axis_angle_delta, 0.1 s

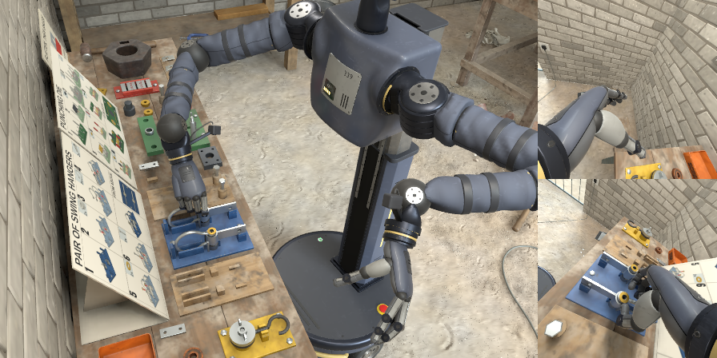R 504 -38 62, -10 2 -99, 22 98 0, 18, tips 17 24 107, 17 70 107, 6 43 74, -10 41 64, -22 40 58. L 448 483 247, 78 -13 -61, -4 -99 15, 96, tips 15 12 123, 21 -106 124, 4 -106 125, -13 -107 122, -28 -104 102. Base. Camera 864 797 1025, -41 -60 -69, -84 54 3

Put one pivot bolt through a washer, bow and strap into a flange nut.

right position: -0.7 -0.5 0.7; rotation: -0.12 -0.04 -0.99 4.0; gripper: 1.8; thumb: 0.0 0.0 0.0; index: 0.0 0.0 0.0; ring: 0.0 0.0 0.1; little: 0.1 0.0 0.1
left position: 0.0 0.0 0.0
base: 0.0 0.0 0.0
